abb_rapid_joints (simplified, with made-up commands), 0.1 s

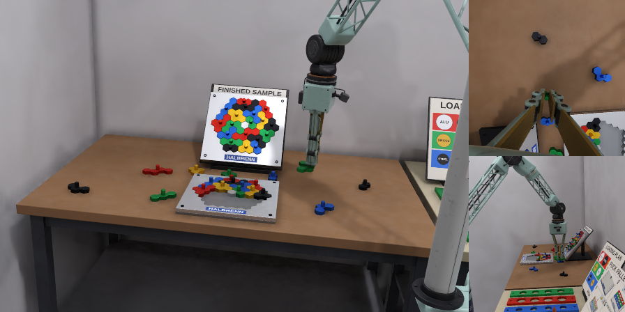R joints -33 37 104 0 39 135, 672 411 91, 0 0 -100, -97 23 0, 11. Torso joints 94. Base. Camera -824 518 609, 94 9 -34, 11 -99 5
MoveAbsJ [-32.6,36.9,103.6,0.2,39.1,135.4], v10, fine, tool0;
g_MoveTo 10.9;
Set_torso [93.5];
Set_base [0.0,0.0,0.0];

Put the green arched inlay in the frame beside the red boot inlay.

MoveAbsJ [-36.4,37.0,102.7,-0.3,40.3,124.6], v300, fine, tool0;
g_MoveTo 0.1;
Set_base [0.0,0.1,0.0];
